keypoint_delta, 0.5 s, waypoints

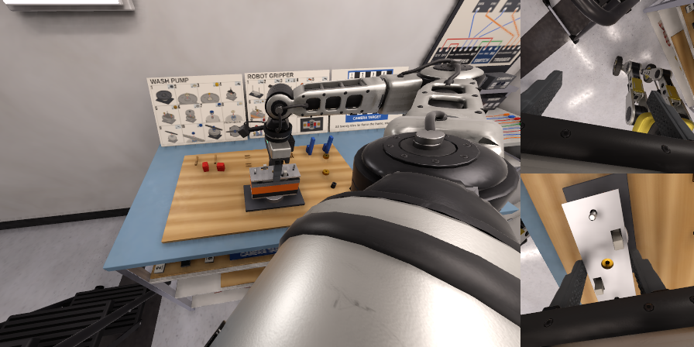R 43 364 382, 0 100 1, -14 -1 99, 56. L -423 115 -206, 0 100 0, 63 0 77, 110. Base. Head -51 45. Camera 503, 0 70 71, 100 0 0

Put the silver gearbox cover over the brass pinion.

R501508500499500508501501488 L500500501500500500500500500 B500500500
